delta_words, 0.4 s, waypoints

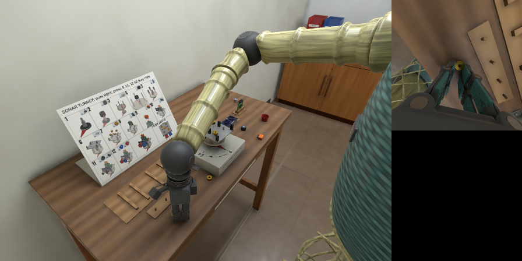R -47 627 422, 0 100 0, -13 0 99, 18. Base. Camera 648, 0 59 81, 100 0 0

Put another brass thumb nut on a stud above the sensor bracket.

R up 18 away 1 tipaway 0 close 18 B500500500
